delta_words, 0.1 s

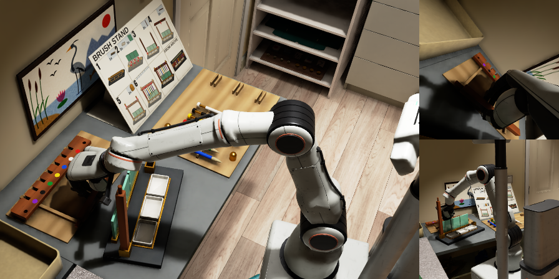R -256 1214 913, 7 98 19, -95 1 31, 14, tips 21 48 176, 34 82 178, 9 84 178, -14 57 88, -30 57 79. Base. Camera 2159, 5 73 69, 100 -7 0

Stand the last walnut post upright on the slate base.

R right 3 up 32 away 2 tipnear 2 close 14t503530489i497485494m499487494r500501496l500501497 B500500500
